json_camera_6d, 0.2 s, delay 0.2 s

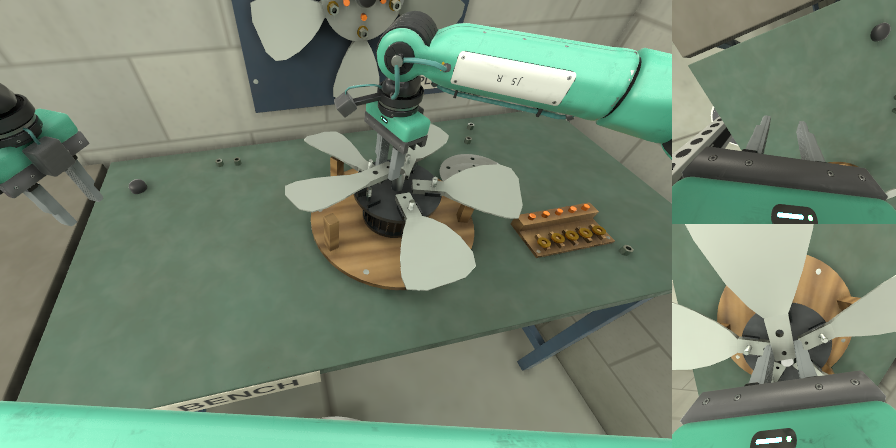R 98 -108 580, 0 64 77, -50 -66 55, 30. L -375 -28 449, 0 64 77, 30 -73 61, 40. Base. Head 3 50. Camera 532, 0 -64 -77
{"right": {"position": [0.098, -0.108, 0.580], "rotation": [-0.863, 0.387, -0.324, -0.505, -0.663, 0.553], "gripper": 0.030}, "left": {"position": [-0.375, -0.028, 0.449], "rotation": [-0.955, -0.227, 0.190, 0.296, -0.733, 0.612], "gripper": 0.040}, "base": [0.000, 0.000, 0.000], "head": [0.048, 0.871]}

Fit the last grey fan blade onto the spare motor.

{"right": {"position": [0.089, -0.084, 0.600], "rotation": [-0.871, 0.370, -0.324, -0.492, -0.666, 0.561], "gripper": 0.000}, "left": {"position": [-0.376, -0.028, 0.449], "rotation": [-0.955, -0.226, 0.190, 0.296, -0.734, 0.612], "gripper": 0.040}, "base": [0.000, 0.000, 0.000], "head": [0.045, 0.872]}
